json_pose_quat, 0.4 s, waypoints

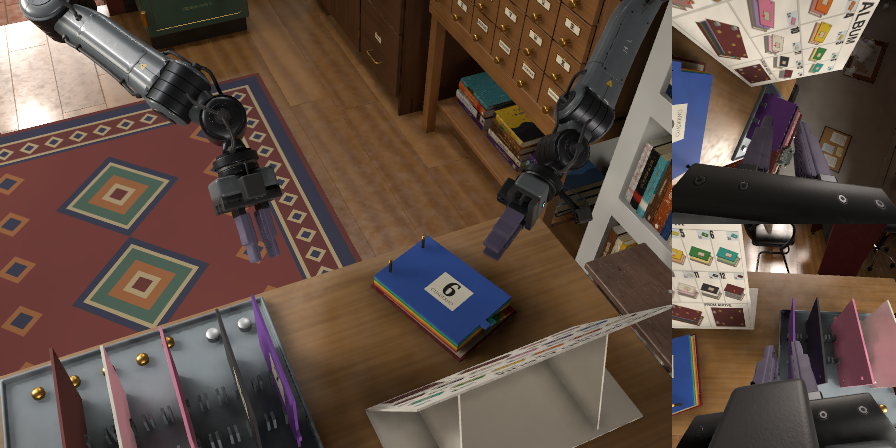R 577 -163 275, 72 26 -65, 47 -87 17, 19. L 533 205 217, 69 -63 -35, 31 -18 93, 28. Base. Camera 1271 -58 1081, -68 1 -73, 3 100 -2
{"right": {"position": [0.577, -0.163, 0.275], "rotation": [0.025, -0.869, -0.258, -0.420], "gripper": 0.019}, "left": {"position": [0.533, 0.205, 0.217], "rotation": [0.531, 0.737, 0.361, 0.211], "gripper": 0.028}, "base": [0.000, 0.000, 0.000]}

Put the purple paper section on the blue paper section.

{"right": {"position": [0.550, -0.200, 0.180], "rotation": [0.064, -0.893, -0.159, -0.417]}, "left": {"position": [0.602, 0.137, 0.294], "rotation": [0.424, 0.767, 0.463, 0.134]}}
